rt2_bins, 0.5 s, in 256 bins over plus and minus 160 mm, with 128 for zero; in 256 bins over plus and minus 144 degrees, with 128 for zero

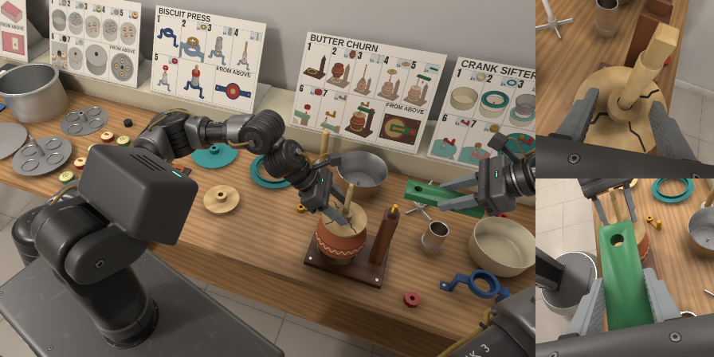R 622 -242 321, -19 70 -69, 97 26 0, 41. L 569 -51 185, 29 -66 -69, -92 -40 0, 56. Camera 5 -251 931, 54 41 -74, 60 -80 -1

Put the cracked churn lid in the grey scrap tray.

0 128 128 128 128 128 128 183 129 126 125 128 128 128 217
